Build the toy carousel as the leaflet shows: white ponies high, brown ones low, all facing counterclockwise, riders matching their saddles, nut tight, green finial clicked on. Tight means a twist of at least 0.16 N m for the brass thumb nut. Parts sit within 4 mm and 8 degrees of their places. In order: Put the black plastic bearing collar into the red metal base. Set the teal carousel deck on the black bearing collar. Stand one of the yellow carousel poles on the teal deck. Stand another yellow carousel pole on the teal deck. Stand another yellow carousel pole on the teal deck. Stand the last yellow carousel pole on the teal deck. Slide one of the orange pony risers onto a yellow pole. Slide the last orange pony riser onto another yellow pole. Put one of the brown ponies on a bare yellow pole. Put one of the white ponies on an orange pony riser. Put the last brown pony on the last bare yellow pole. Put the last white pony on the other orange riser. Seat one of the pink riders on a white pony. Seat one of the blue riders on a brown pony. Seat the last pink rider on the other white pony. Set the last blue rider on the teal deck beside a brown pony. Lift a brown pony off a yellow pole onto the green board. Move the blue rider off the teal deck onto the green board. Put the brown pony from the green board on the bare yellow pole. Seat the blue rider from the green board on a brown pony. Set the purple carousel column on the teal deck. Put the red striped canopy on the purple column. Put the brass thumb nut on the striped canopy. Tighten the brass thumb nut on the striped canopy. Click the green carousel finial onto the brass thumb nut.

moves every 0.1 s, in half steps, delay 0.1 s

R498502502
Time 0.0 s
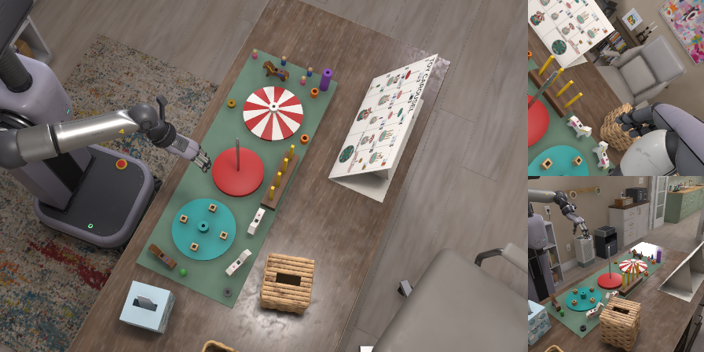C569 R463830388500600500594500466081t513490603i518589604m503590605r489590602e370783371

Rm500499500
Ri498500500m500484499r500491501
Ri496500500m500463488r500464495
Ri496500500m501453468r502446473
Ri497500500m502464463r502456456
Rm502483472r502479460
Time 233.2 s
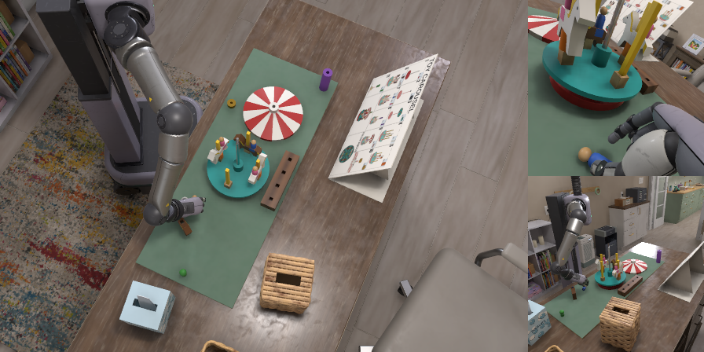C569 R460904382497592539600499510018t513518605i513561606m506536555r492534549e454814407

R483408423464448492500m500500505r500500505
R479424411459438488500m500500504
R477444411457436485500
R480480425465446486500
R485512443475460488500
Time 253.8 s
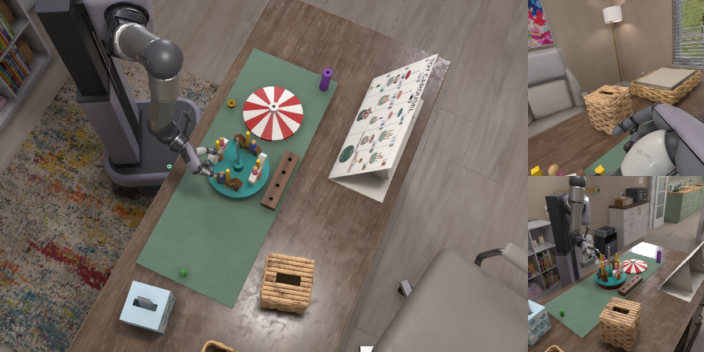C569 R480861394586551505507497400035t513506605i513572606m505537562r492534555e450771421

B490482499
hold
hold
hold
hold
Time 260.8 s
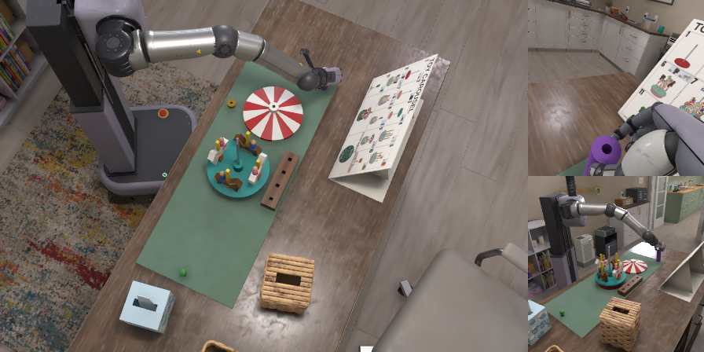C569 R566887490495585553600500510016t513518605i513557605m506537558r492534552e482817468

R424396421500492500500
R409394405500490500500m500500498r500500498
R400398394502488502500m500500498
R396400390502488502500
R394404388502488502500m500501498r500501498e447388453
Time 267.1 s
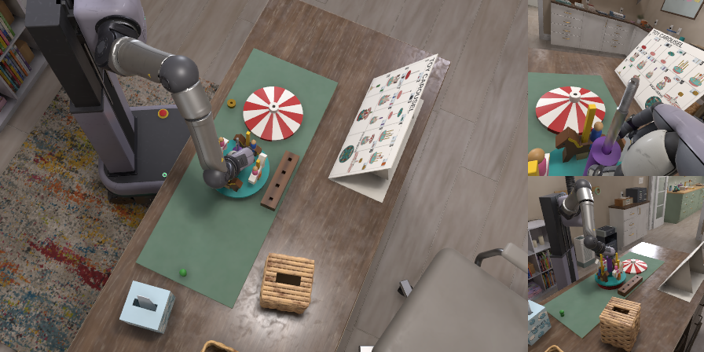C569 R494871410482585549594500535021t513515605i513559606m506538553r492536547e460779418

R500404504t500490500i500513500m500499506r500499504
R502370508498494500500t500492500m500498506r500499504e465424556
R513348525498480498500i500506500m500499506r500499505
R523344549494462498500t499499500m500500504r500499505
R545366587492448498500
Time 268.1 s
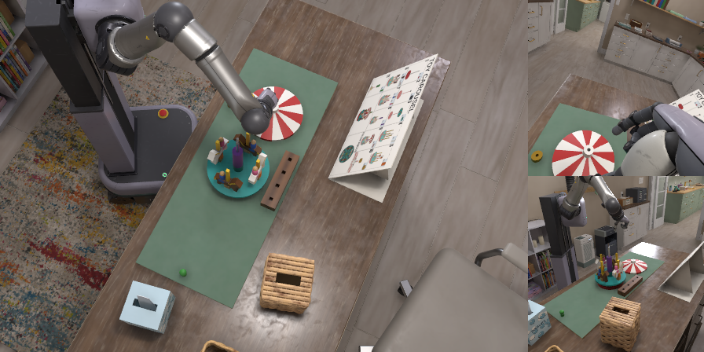C569 R508833434466589530567501574036t512506605i513572606m506537562r492534555e457763443

R575562655497430490500
R568592640497432490500
R552628609499440490500
R536654576498450492500e565602522
R517674543500466494500
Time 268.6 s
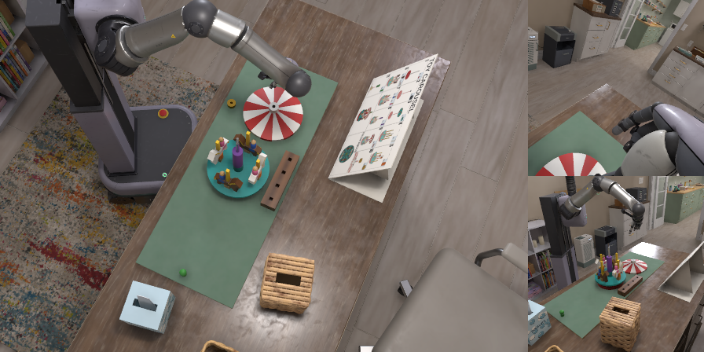C569 R521848461462592510527501596036t512506605i513572606m506537562r492534555e471776455

R507680520
R500678508
R498670504
R496652500
R496628500
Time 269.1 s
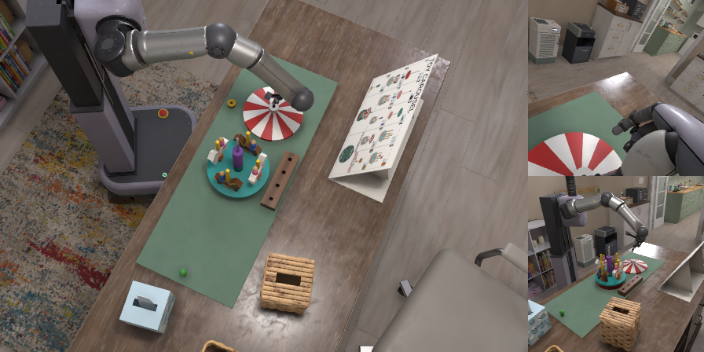C569 R523882465462592506516500599036t512506605i513572606m506537562r492534555e481798455

R498586500
R498548502
hold
hold
hold
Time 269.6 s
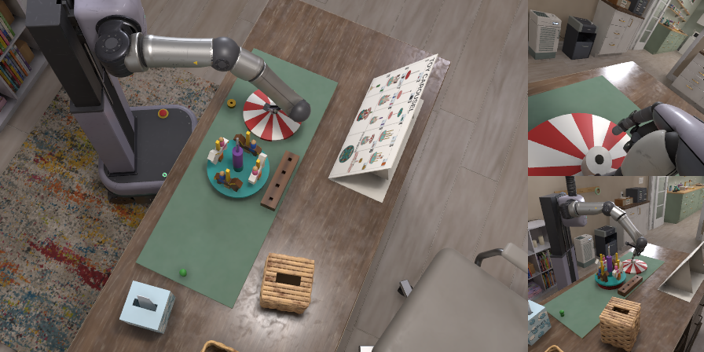C569 R523896465463593506516500599036t512506605i513572606m506537562r492534555e483811454

hold
R498512500t500503500i499497500
R498522500
R498532500
R498534500500500498500t500503500i500497500
R498528502t500503500
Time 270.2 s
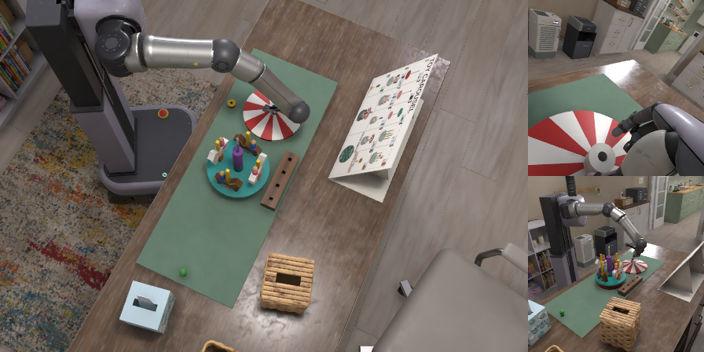C569 R523898464463593506516500599032t512508605i512570606m506537562r492534555e483814454

R498520502t500503500i500496500
R498512502t500503500i500495500
Rt500504500i500494500
Rt500504500i500493500
Rt500504500i500493500
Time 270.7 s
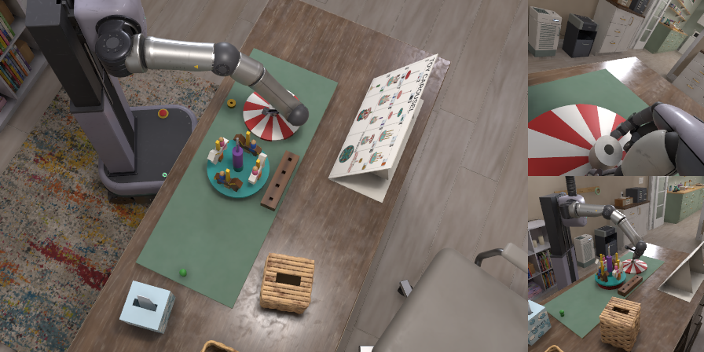C569 R522902464463593506516500599025t513512605i512564606m506537562r492534555e483817453

Rt500505500i500492500
Rt500505500i500497500
Rt500505500
R500502500t500505499i501491498
Rt501512497i503482495m500500498r500500498
Rt501519494i504475491m500500497
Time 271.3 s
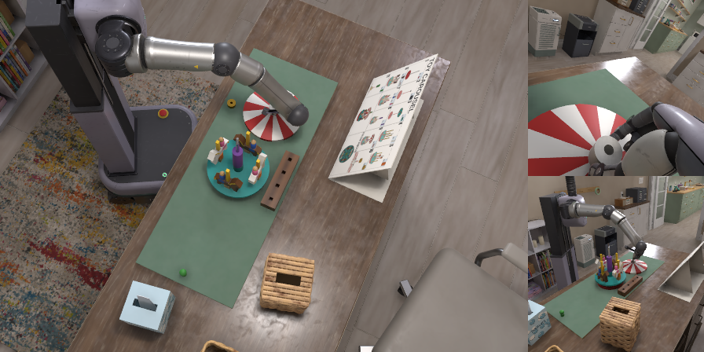C569 R523902464463593506516500599017t513518605i512558606m506537562r492534555e483817453

Rt502522493i504476491r500500497
Rt502523493m500500497
R500496502r500500498
R500472502t502522494m500500497r500500498e498460498
R500442502r500500498
R500402502
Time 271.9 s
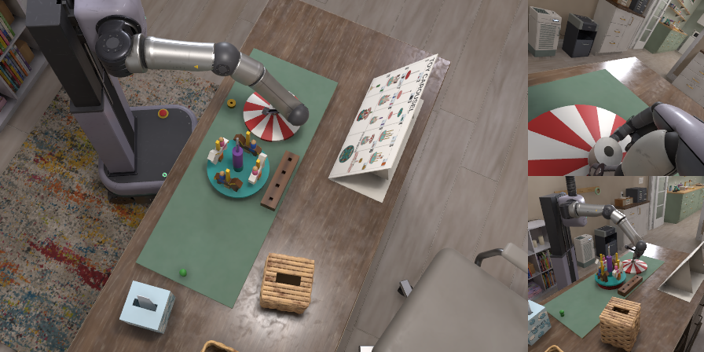C569 R523900464463593506516500599016t513518604i512556605m506537557r492534551e483816453

R498372502t502523494m500500498r500500498
R498348502
R498334502
R496328498498504500500m500500498r500501498e457376510
R492326492500512502500
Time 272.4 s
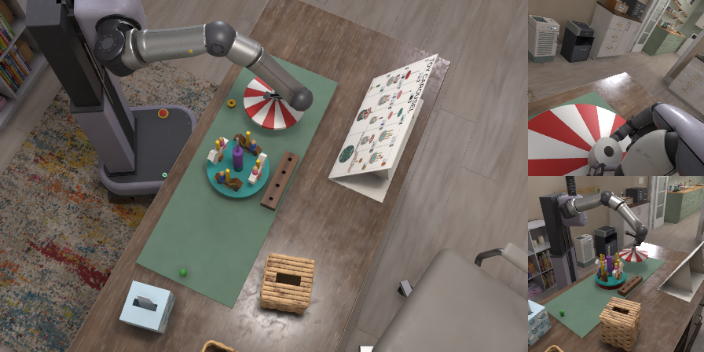C569 R523874464464593506516500599016t513518605i512556605m506537555r492534549e481796456

R482332471500530502500
R469340448500548502500
R453358419500560500500t502523493m500501499r500501500
R440378396500566500500
R429404376500568500500e408408461
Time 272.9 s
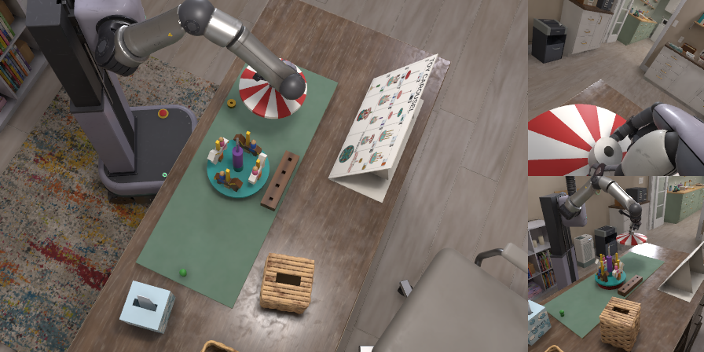C569 R519843456466593515541500591017t513518605i513556605m506538553r492535547e469773455

R422426363500570500500e413424455
R418444355500570500500
R417454353500570500500
R418466355500570502500
R422480365500566502500
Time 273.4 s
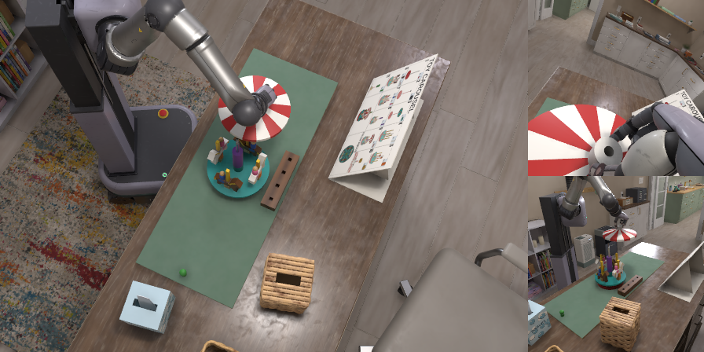C569 R504829429477593529578500563017t513518604i513556605m506538553r492536547e453758447

R436506390500554502500e483494477
R453528419500538500500e499504478
R473532452
R487522477498510500500
hold
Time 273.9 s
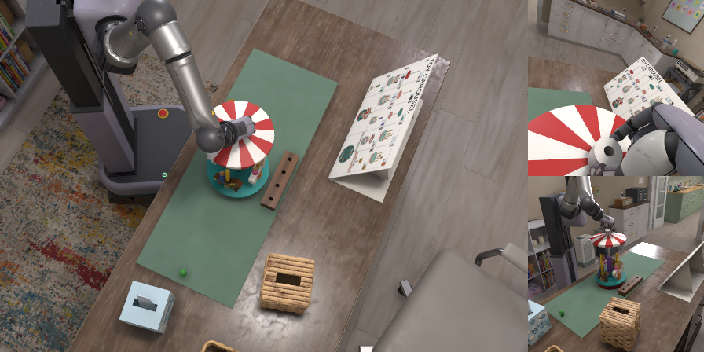C569 R494831410487593535593499536017t513518604i513556605m506538553r492536547e448757441

hold
hold
hold
hold
hold
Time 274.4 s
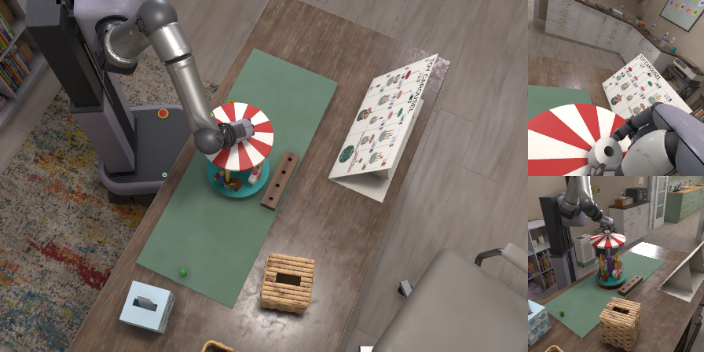C569 R494832410487593535594500535017t513518604i513556606m506538553r492536547e449757440

hold
hold
hold
R500504506
R502506508498500500500
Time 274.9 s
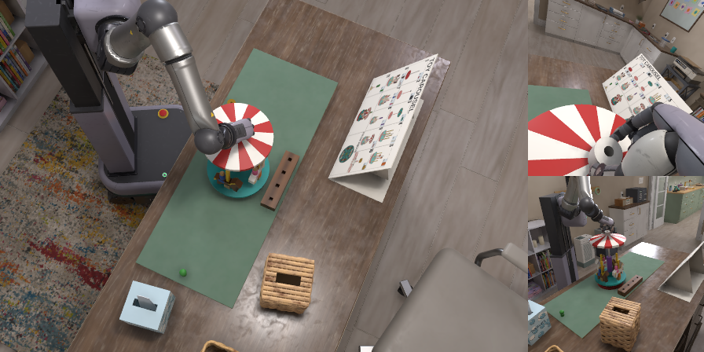C569 R494832410487593535594500535017t513518604i513556606m506538553r492536547e449757440

R502510508
R502512506
R500514504
R498514502
R498516502
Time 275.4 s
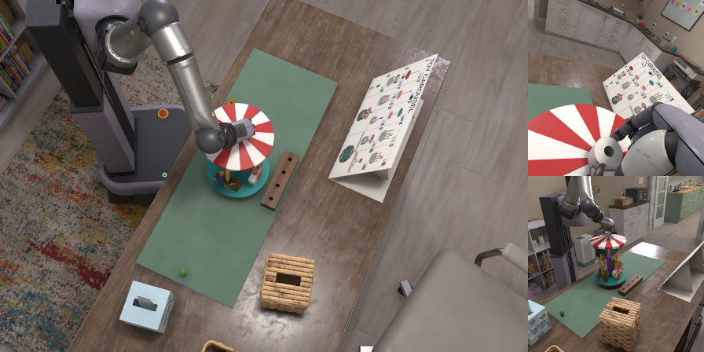C569 R494834411487593534594500535017t513518604i513556606m506538553r492536547e449757441

R498520502
R500528502
R500534502
R500542502
R498550502
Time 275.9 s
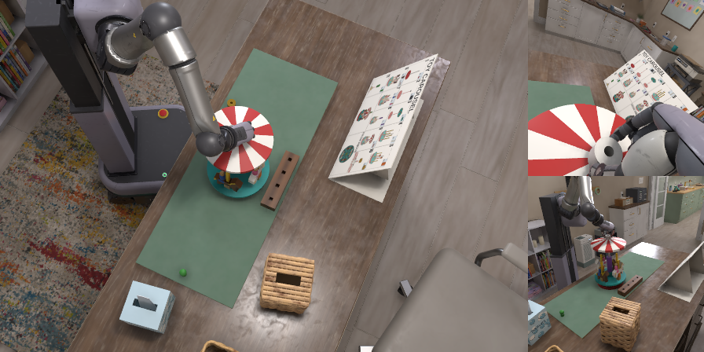C569 R494839410487593534594500535017t513518604i513556606m506538553r492536547e451759439

R498556502
R498560502
R500558502
R498554502
R498546502
